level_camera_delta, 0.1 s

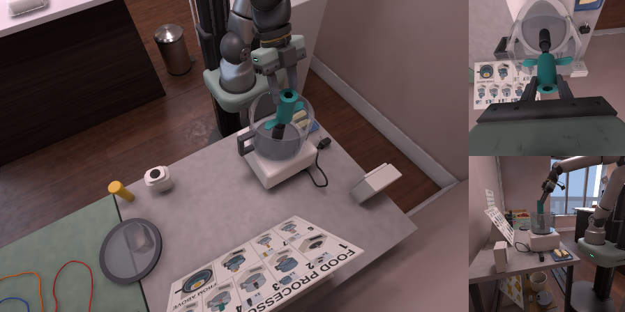R 99 427 400, 23 88 -41, 87 0 48, 38. Base. Camera 747, -5 87 48, 100 6 0

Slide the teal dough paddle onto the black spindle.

R497505504500501500490 B500500500
